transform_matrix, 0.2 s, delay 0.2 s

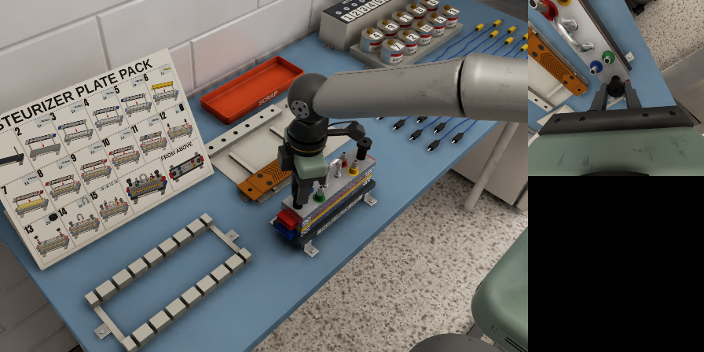R 476 319 1010, 0 0 -100, -86 51 0, 29. Base. Camera 95 825 1724, 47 -50 -73, -70 -71 4
matrix: -0.512 -0.859 -0.004 0.476 -0.859 0.512 -0.004 0.319 0.006 0.001 -1.000 1.010; gripper: 0.029
base: 0.000 0.000 0.000

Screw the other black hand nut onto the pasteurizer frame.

matrix: -0.227 -0.974 -0.003 0.476 -0.974 0.227 -0.005 0.319 0.005 0.002 -1.000 1.009; gripper: 0.043
